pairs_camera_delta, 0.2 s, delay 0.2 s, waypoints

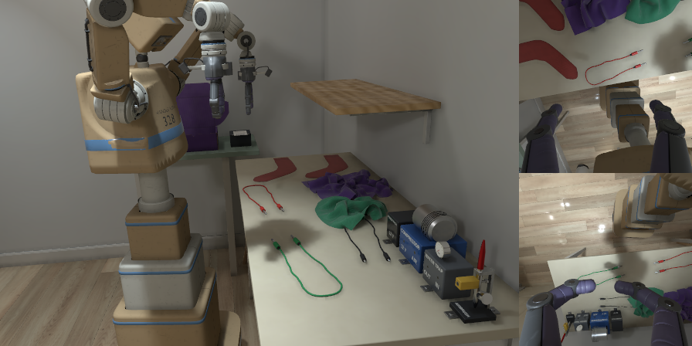R -100 -137 1021, 5 95 31, 5 -31 95, 24, tips 0 -21 130, 0 19 130. L -35 -240 1514, 5 95 30, -5 31 -95, 126, tips 0 75 146, 0 -74 147. Base. Camera 581, -5 -95 -31

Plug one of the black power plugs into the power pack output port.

R: position x=+2 y=+3 z=-3 rotation rx=+0.3 ry=+0.0 rz=+0.1 grip=+1 thumb thumb_x=+0 thumb_y=+0 thumb_z=+0 index index_x=+0 index_y=+1 index_z=+0 | L: position x=+2 y=+1 z=-4 rotation rx=+0.3 ry=+0.0 rz=+0.1 | base forward=+47 left=-76 turn_left=+7.0
